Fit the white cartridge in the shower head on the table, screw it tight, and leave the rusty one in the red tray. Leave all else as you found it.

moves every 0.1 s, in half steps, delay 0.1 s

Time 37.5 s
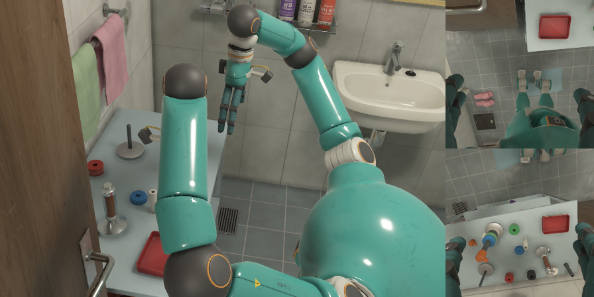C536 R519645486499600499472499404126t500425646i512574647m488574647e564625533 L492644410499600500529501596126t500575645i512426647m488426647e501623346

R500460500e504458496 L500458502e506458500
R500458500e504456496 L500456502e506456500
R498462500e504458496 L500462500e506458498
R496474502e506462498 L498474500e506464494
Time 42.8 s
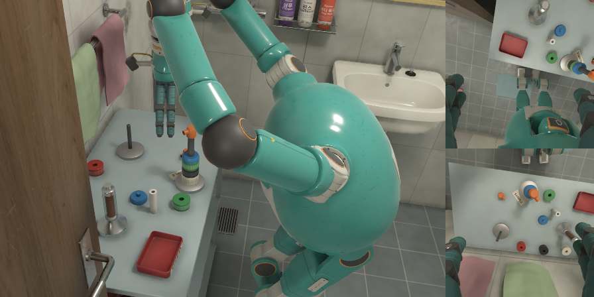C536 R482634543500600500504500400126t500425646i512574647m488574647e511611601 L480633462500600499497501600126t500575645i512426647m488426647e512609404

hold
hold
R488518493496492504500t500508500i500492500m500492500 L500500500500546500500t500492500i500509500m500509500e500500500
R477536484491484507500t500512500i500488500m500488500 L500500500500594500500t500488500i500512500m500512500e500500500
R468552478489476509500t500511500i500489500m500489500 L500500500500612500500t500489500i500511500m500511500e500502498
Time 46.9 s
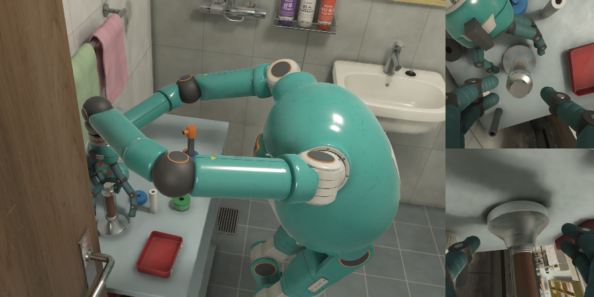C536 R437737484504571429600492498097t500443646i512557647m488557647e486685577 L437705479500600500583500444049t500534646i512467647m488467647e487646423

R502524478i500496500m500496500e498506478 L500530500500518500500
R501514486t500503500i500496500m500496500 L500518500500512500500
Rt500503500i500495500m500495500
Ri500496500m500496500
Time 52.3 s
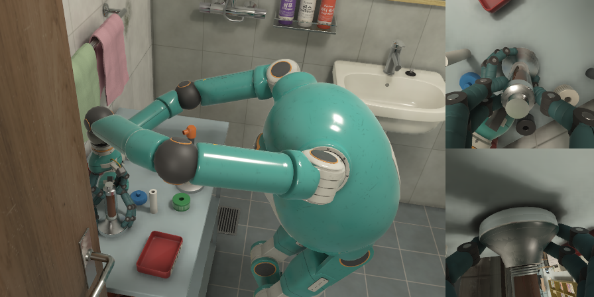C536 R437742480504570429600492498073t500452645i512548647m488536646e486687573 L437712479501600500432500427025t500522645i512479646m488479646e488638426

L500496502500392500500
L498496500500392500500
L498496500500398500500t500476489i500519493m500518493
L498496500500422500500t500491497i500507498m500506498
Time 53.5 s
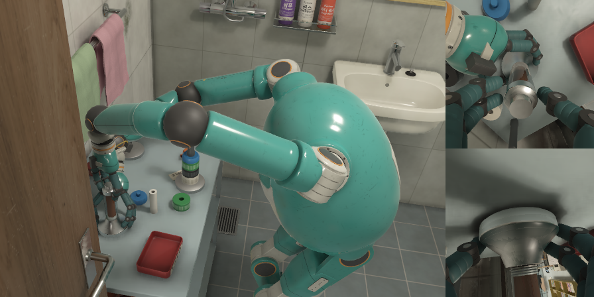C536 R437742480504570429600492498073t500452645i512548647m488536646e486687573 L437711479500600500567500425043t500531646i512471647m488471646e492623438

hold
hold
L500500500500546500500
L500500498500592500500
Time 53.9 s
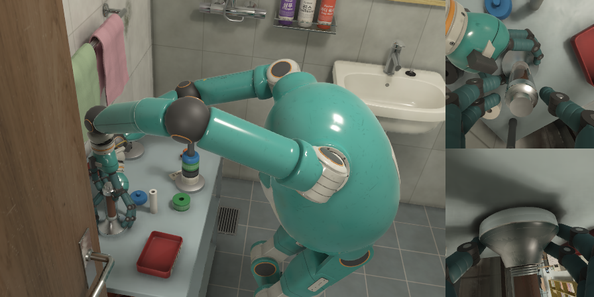C536 R437742480505570429600491498073t500452645i512548647m488536646e486687573 L437711479500600500567500426046t500532646i512469647m488469646e492622439

L498500498500610502500
L498502498500610502500
L498500500500610500500
L498500498500610500500
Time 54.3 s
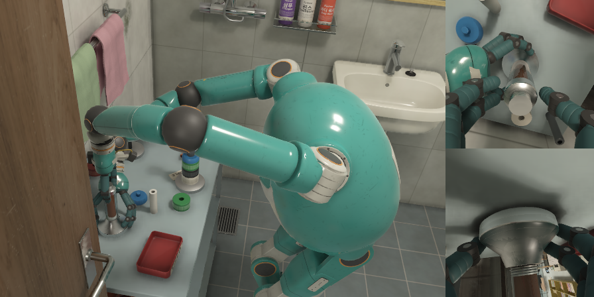C536 R437742480505570429600491498073t500452645i512548647m488536646e486687573 L437711479500600500500500400046t500532646i512469647m488469646e491626435

L500500500500612502500
L500500500500612502500
L500500500500610500500
L498500500500610500500e497514492
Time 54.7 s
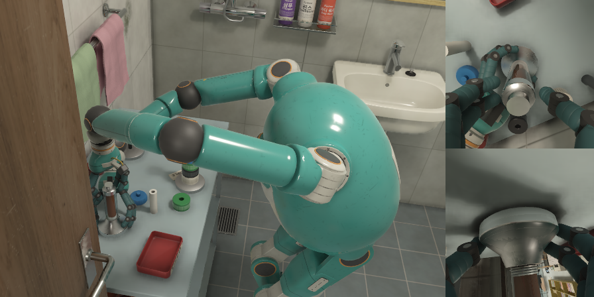C536 R437742480504570429600492498073t500452645i512548647m488536646e486687573 L437711479500600500426500432046t500532646i512469647m488469646e490630431

L500502500500610502500
L500500502500612502500
L500500500500612500500
L498500500500610500500
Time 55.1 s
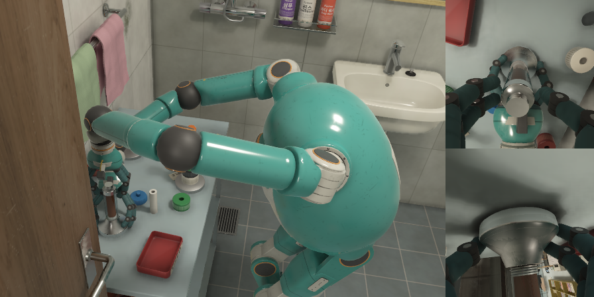C536 R437742480504570429600491498073t500452645i512548647m488536646e486687573 L437711479500600500400500508046t500532646i512469647m488469646e489633429

L500500500500610500500e498510494
L500500500500612502500
L502500500500612502500
L500500500500610500500
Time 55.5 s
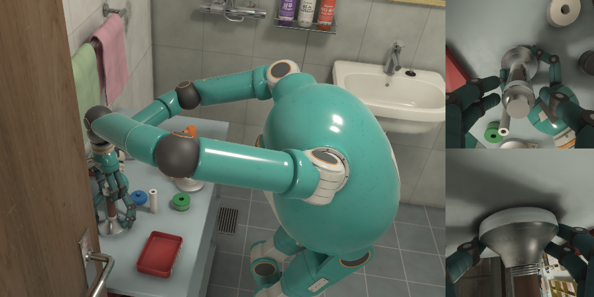C536 R437742480505570429600491498073t500452645i512548647m488536646e486688573 L437711479500600500438500579046t500532646i512469647m488469646e488637427

L500502500500610500500
L500502500500612500500e498510498
L502500500500612500500
L502500500502610500500
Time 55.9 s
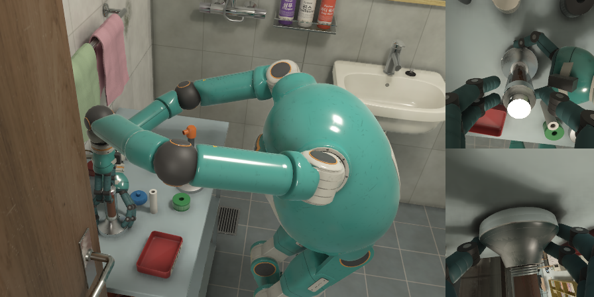C536 R437742480505570429600491498073t500452645i512548647m488536646e486687573 L437711479500600500515500599046t500532646i512469647m488469646e488640426

L502504500500610500500
L500500498500612502500
L500500500500612502500e500506494
L500500498500610500500
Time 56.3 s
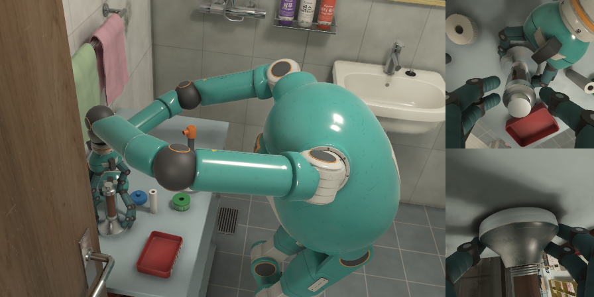C536 R437742480505570429600491498073t500452645i512548647m488536646e486687573 L438711479500600500583500556046t500532646i512469647m488469646e488642425

L498500498500610500500
L498500498500610500500t500496500i500504500m500504500
L500500498500612500500t500495500i500505500e498506500
L500500498500604500500t500495500i500505500m500505500
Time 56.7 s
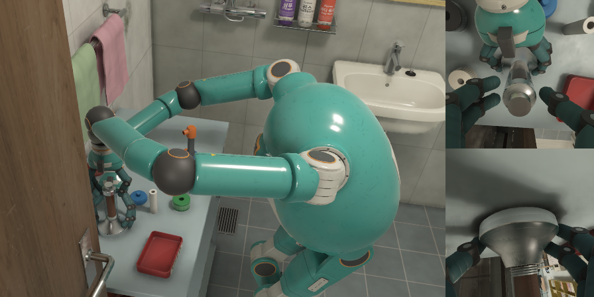C536 R437742480504570429600491498073t500452645i512548647m488536646e486687573 L438711479500600500597500478045t500532646i512469647m488469646e487645424

L498500498500566500500t500495500i500505500m500505500
Lt500495500i500505500m500504500
L500500502t500495500i500505500m500504500
Lt500495500i500501500m500504500
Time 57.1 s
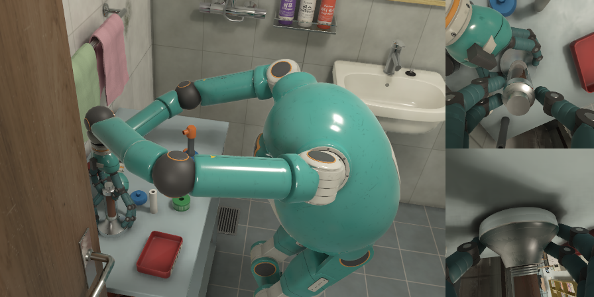C536 R437742480504570429600492498073t500452645i512548647m488536646e486687573 L438711479500600500575500433033t500525646i512475647m488475646e487645424

Lt500500499m500504500
Lt500498499i500502499m500501500
L500500500500476500500t500485495i500512496m500509497
L500500500500432500500t500474489i500520493m500517493
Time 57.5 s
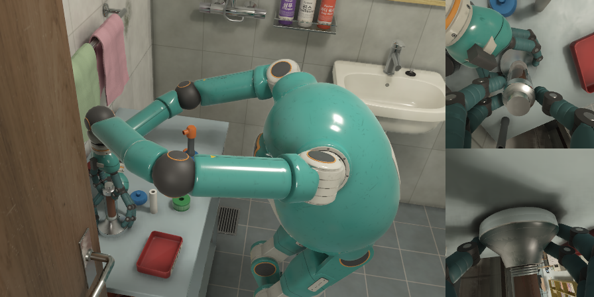C536 R437742480504570429600492498073t500452645i512548647m488536646e486687573 L438711479500600500576500435030t500524645i512476647m488477647e487645424

L500500500500400500500t500476490i500519494m500517494
L500498502500390500500i500519494e504486500
L500498502500390500500
L500498502500390500500t500478491
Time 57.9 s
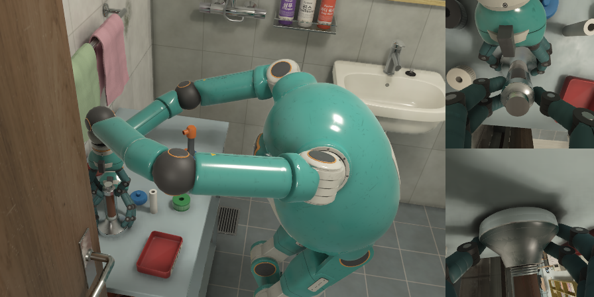C536 R437742480505570429600491498073t500452645i512548647m488536646e486687573 L438711479500600500600500501026t500521645i512477646m488479646e488644424

L500498502500388500500
L500498502500388500500e504482504
L500498502500388500500
L498498502500388500500
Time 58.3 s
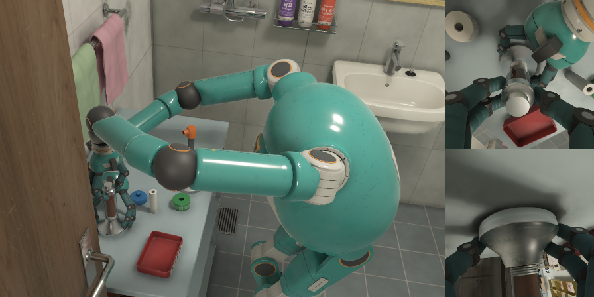C536 R437742480505570429600491498073t500452645i512548647m488536646e486687573 L438711479500600500567500574026t500521645i512477646m488479646e488641425

L498498502500388498500
L498498500500390498500
L498498500500390500500
L498498502500388500500e503478510
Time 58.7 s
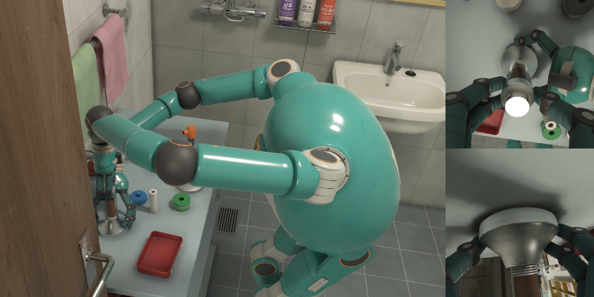C536 R437742480505570429600491498073t500452645i512548647m488536646e486687573 L438711480500600500492500600026t500521645i512477646m488479646e488639426

L498498500500388500500
L498498500500388498500
L498498500500388498500
L498498500498390498500
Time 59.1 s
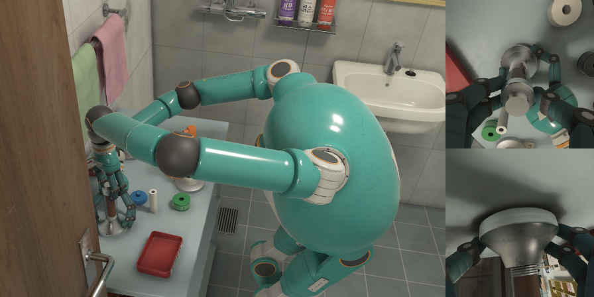C536 R437742479504570429600492498073t500452645i512548647m488536646e486687573 L437711480500600501421500561026t500521645i512477646m488479646e489636427

L500498500498390498500
L500498500500388500500
L500498498500388500500
L500498498500388498500e503482512
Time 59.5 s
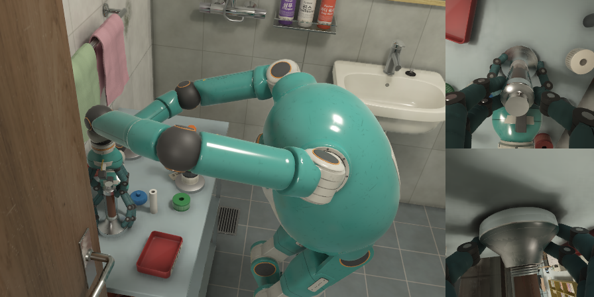C536 R437742480504570429600492498073t500452645i512548647m488536646e486687573 L437711480499600500401499484026t500521645i512477646m488479646e489633429

L500498500500388498500
L500498500500390498500
L502500498500390498500t500475489i500522492m500518493
L502498498500388500500t500477490i500521493m500517494e507476517
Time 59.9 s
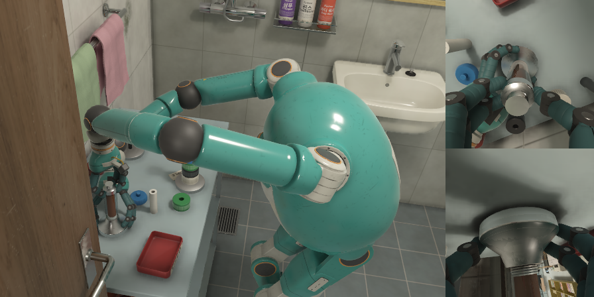C536 R437742480504570429600492498073t500452645i512548647m488536646e486687573 L437711479500600500445500417026t500521645i512477646m488479646e490630432

L502498500500388500500t500478491i500520493m500516494
L502498500500390498500t500475489i500522492m500518493
L500498500502390498500t500487496i500511497m500509498
L500500500500388500500t500499500i500501500m500500501
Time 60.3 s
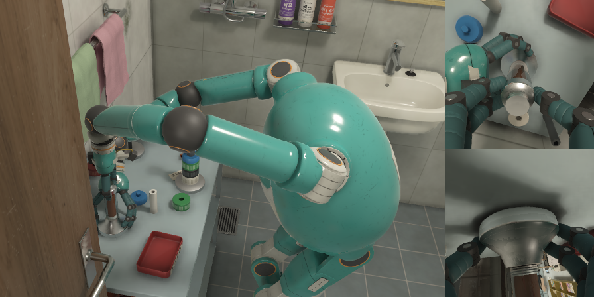C536 R437742480504570429600492498073t500452645i512548647m488536646e486687573 L437711479500600500523500403026t500521645i512477646m488479646e491625435

L502498502500414500500t500501500i500498500m500498500e509480519
L500500502500458500500t500502500i500497500m500498500
Lt500503499i500496499m500497499
Lt500507500i500493500m500493500
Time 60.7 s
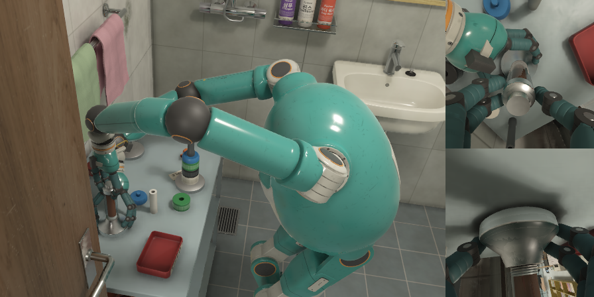C536 R437742480504570429600492498073t500452645i512548647m488536646e486687573 L437711479500600500567500426032t500525646i512475647m488477646e493622438

L500500500t500508500i500495500m500493500
L500500500500500500500
Lt500503500
L500500498500524500500m500498500
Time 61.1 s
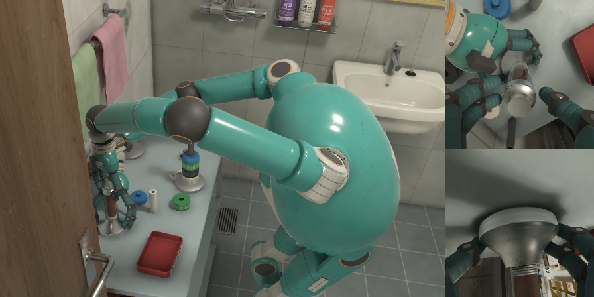C536 R437742480505570429600491498073t500452645i512548647m488536646e486687573 L438711479500600500567500426045t500532645i512470646m488471646e493622438

L500500498500568500500
L498502498500600500500
L498502500500610500500
L498500500500610500500
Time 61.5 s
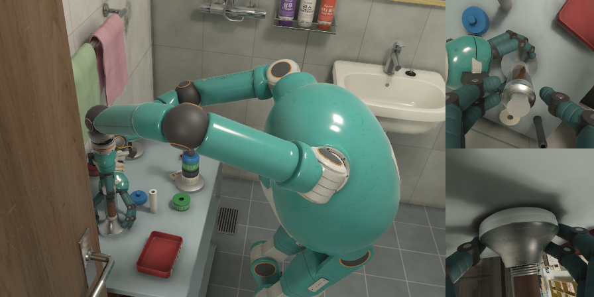C536 R437742480505570429600491498073t500452645i512548647m488536646e486687573 L438711479500600500520500402046t500533645i512469646m488469646e492624436

L498500500500610502500
L498500500500610502500e497512488
L500500500500612500500
L498500500500612500500
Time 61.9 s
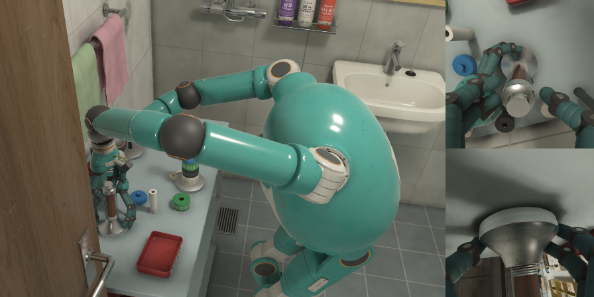C536 R437742480505570429600491498073t500452645i512548647m488536646e486687573 L437711479500600500442500418046t500533645i512469646m488469646e491628432

L498502500500610500500
L500502500500610500500
L500500500500612502500
L500500502500612502500e499510492
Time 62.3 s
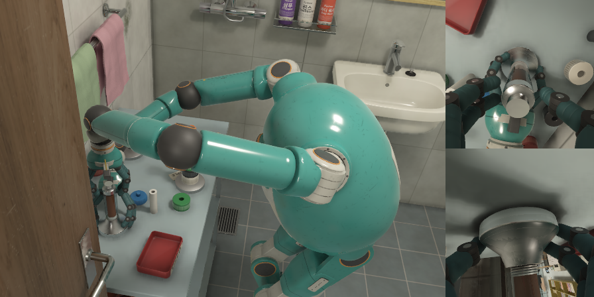C536 R437742480505570429600491498073t500452645i512548647m488536646e486687573 L437711479500600500401500487046t500533645i512469646m488469646e489632430

L500500502500610500500
L500500502500610500500
L500500500500610500500
L500502500500612500500
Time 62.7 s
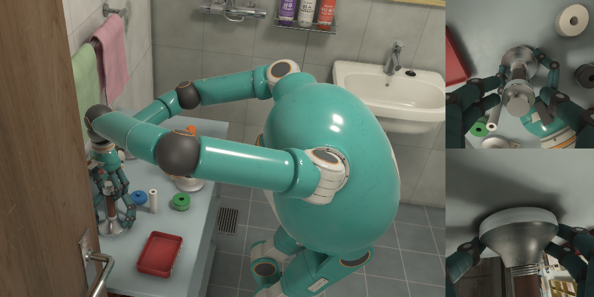C536 R437742480505570429600491498073t500452645i512548647m488536646e486687573 L437711479500600500423500564046t500533645i512469646m488469646e489635428

L500500500500612502500e498510494
L500502500502610502500
L500500500502610500500
L502504498500612500500
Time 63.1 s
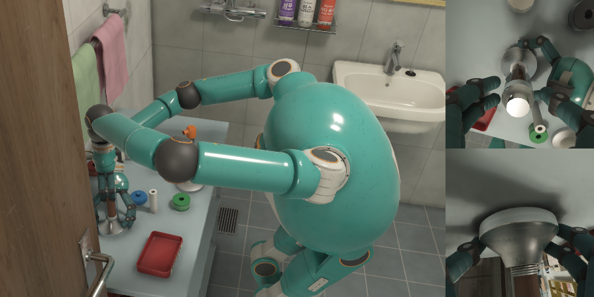C536 R437742480504570429600492498073t500452645i512548647m488536646e486687573 L437711479500600500494500600046t500533645i512469646m488469646e488638426

L500500500500612502500e498508496
L500500500500612502500
L500500500500610500500
L500500498500610500500
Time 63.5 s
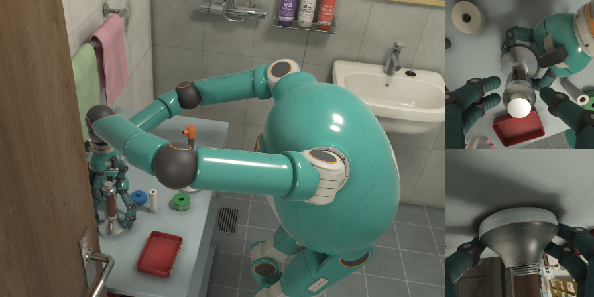C536 R437742480505570429600491498073t500452645i512548647m488536646e486687573 L438711479500600500570500571046t500533645i512469646m488469646e488641425

L500500498500610502500
L500500498500612502500e500502496
L500500500500612500500
L500500500500612500500t500495500i500505500m500504500
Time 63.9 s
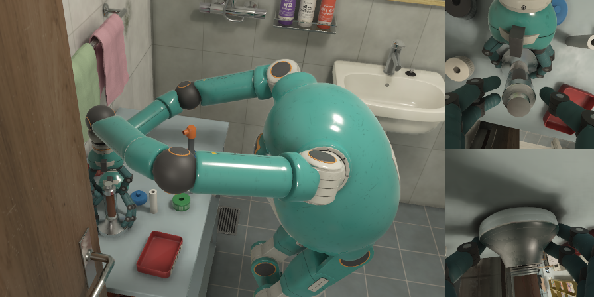C536 R437742480505570429600491498073t500452645i512548647m488536646e486687573 L438711479500600500600500497046t500533645i512469646m488469646e488643424

L498502500500610500500
L498500498500586500500t500495500m500504500
L500500498500542500500t500495500i500505500m500504500
L500500500t500495500i500505500m500504500
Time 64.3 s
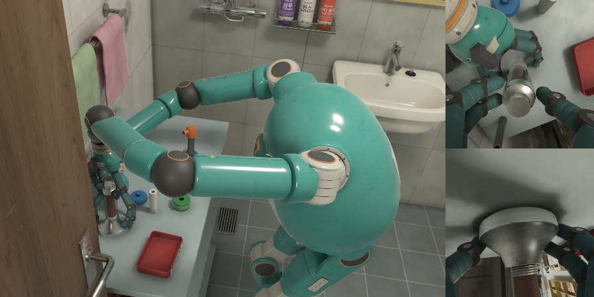C536 R437742480505570429600491498073t500452645i512548647m488536646e486687573 L438711479500600500576500435037t500528645i512474646m488473646e487645424

Lt500495500m500504500
L500502500500500500500t500495500i500505500m500504500
L500500500500476500500t500501500i500499500m500504500
L498500502500432500500t500494498i500505498
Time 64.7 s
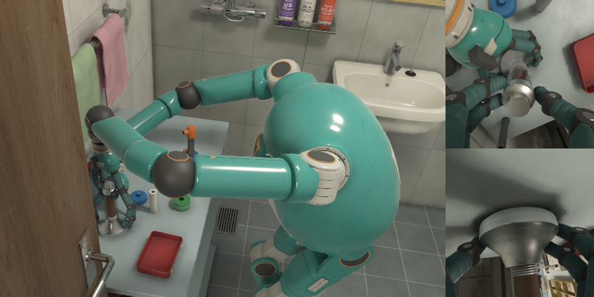C536 R437742480505570429600491498073t500452645i512548647m488536646e486687573 L438711479500600500576500435030t500524646i512477647m488476646e487645423

L498500502500400500500t500482493i500514495m500512496e499486508
L500500502500390500500t500470486i500523491m500521492
L500500502500390498500t500468484i500524491m500523491
L498498502500388498500i500525490m500523491
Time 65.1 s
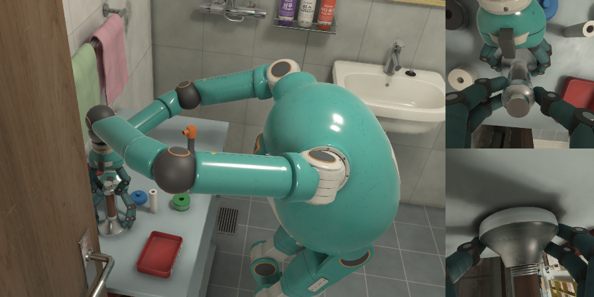C536 R437742480505570429600491498073t500452645i512548647m488536646e486687573 L438711479500600500600500501026t500522645i512478646m488478646e488643424

L496498502500388500500
L498498502500388500500
L498498500500388498500e501484508
L498498500500388498500
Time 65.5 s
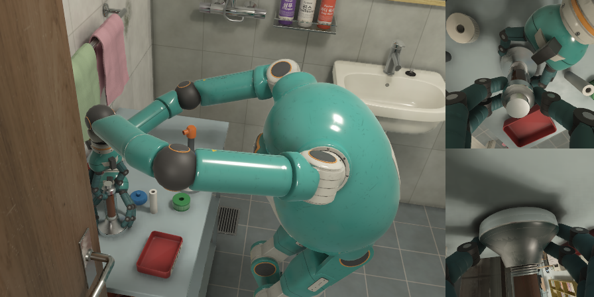C536 R437742480505570429600491498073t500452645i512548647m488536646e486687573 L438711480500600500567500574026t500522645i512479646m488478646e488642425

L498498500500390500500
L498498500500390500500
L496498500500388500500
L498498500500388498500e503482508
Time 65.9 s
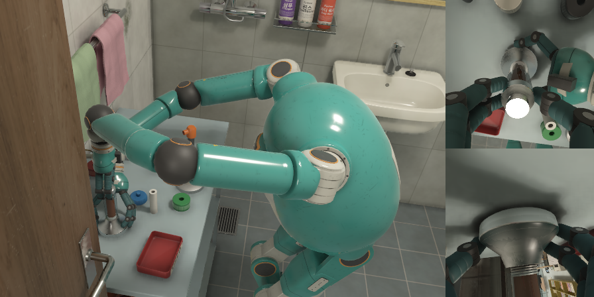C536 R437742480505570429600491498073t500452645i512548647m488536646e486687573 L437711480500600500492500600026t500521645i512479646m488478646e488639426

L498498498500390498500
L498498498500390500500
L498498498500388500500
L500498498500388500500
